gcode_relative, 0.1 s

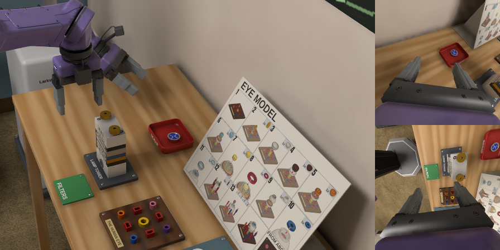R 475 -47 249, 0 0 -100, 100 9 0, 79. L 701 181 120, 65 -49 -58, -60 -80 0, 80. Camera 229 -1090 998, 36 71 -60, 91 -41 6

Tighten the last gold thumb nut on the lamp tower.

M2
